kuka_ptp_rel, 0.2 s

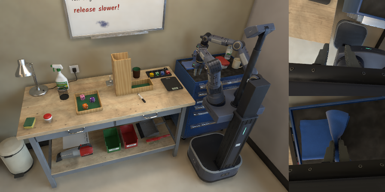R joints -30 57 -1 46 -28 70 34, 649 35 363, 34 0 -94, 0 -100 0, 8. L joints -18 -20 -8 122 -23 82 23, 252 270 391, 0 0 -100, 15 -99 0, 36. Torso joints 566. Base. Camera -1152 1192 1435, 74 -23 -63, -28 -96 3

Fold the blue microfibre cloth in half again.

R: PTP_REL {A1 -3.14, A2 4.22, A3 -0.66, A4 -3.33, A5 -0.63, A6 -0.72, A7 3.25}
R: GRIP(6.8)
